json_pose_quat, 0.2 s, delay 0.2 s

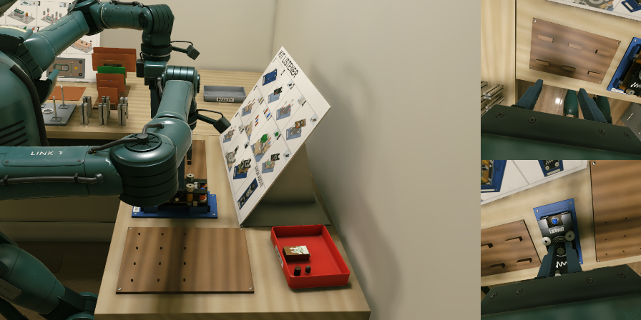R 404 60 65, 0 1 -100, 0 -100 -1, 19. L 347 285 131, 0 0 -100, -1 -100 0, 68. Base. Camera 409 -849 584, 12 88 -46, 99 -9 7
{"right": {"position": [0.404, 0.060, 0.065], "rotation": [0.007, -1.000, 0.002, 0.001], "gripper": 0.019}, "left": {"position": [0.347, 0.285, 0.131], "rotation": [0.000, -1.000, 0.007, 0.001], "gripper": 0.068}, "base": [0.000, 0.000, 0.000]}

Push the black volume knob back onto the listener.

{"right": {"position": [0.404, 0.060, 0.055], "rotation": [0.006, -1.000, 0.002, 0.001], "gripper": 0.000}}
